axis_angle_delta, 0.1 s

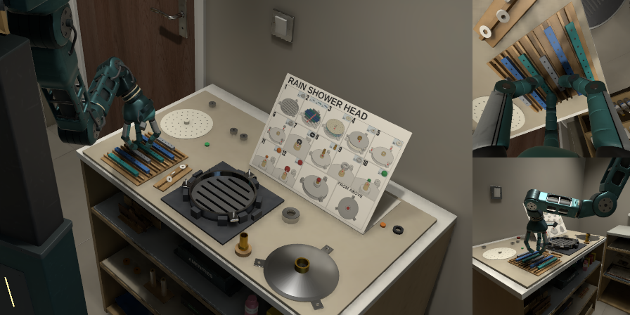R 446 23 80, 0 0 -100, -15 99 0, 29, tips 0 -23 153, 19 11 152, -19 11 152. Base. Camera -820 -784 1171, 74 29 -61, 39 -92 3

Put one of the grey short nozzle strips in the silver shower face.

position: 0.0 0.0 -1.3; rotation: 0.00 0.00 1.00 0.5; gripper: 2.9; thumb: 0.0 -0.1 0.0; index: 0.0 0.0 0.0; middle: 0.0 0.0 0.0
base: 0.0 0.0 0.0
